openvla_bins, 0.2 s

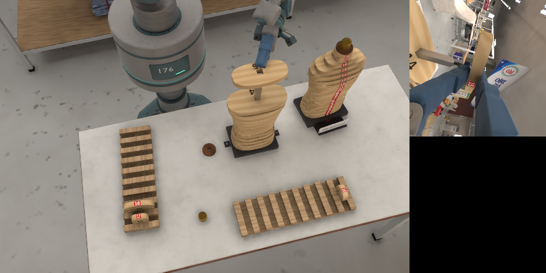R 163 -210 1107, -29 85 -45, -4 -48 -88, 17. Base. Camera 1283, -5 -48 -88

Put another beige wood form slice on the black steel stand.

129 130 130 128 128 128 1 128 128 128
